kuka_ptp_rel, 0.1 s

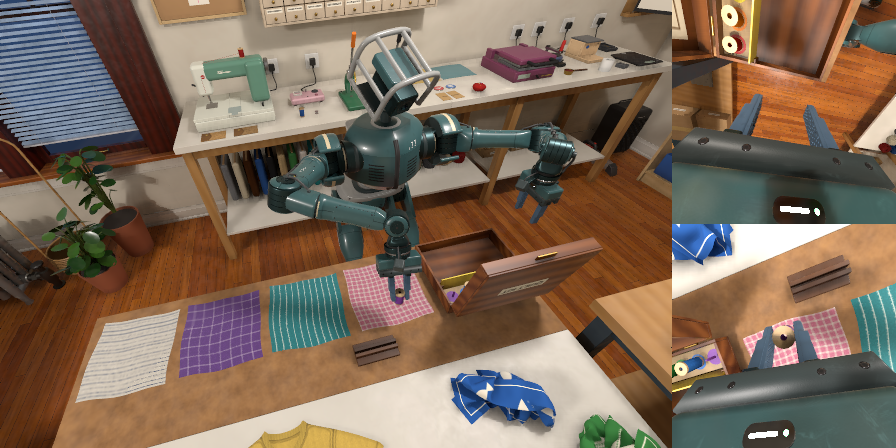R joints 110 33 -108 101 -100 74 77, 541 -135 122, 42 -5 -90, -12 -99 0, 27. L joints 99 62 -75 105 101 -111 -46, 419 313 201, -1 0 -100, -100 0 1, 59. Torso joints 243. Base. Camera 979 -374 864, -71 13 -69, 24 97 -6

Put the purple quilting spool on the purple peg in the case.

R: PTP_REL {A1 -0.02, A2 -3.27, A3 0.30, A4 -1.26, A5 0.45, A6 0.26, A7 1.11}
R: GRIP(22.2)
L: PTP_REL {A1 0.06, A2 -0.01, A3 0.03, A4 -0.06, A5 0.04, A6 -0.07, A7 -0.03}
